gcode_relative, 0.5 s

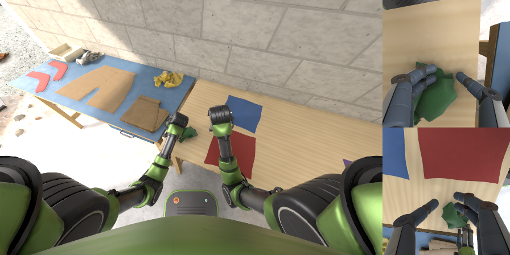R 501 -128 152, 9 0 -100, -97 21 -9, 28, tips 0 -23 146, 12 22 147, -12 22 147. L 507 110 18, -3 -4 -100, 56 83 -5, 36, tips 0 27 145, 12 -26 147, -12 -26 147. Base. Head 0 58. Camera 101 0 772, 53 0 -85, 0 -100 0

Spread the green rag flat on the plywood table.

T1 G91 G1 X0.0 Y0.0 Z0.0 A0.0 B0.0 C0.0 S28.6
T2 G91 G1 X-1.0 Y-2.2 Z-0.2 A-0.7 B0.2 C0.0 S0.0
T2 M100 (thumb) 0.0 -14.0 -4.1
T2 M100 (index) 0.0 12.7 -3.0
T2 M100 (middle) 0.0 13.3 -3.0
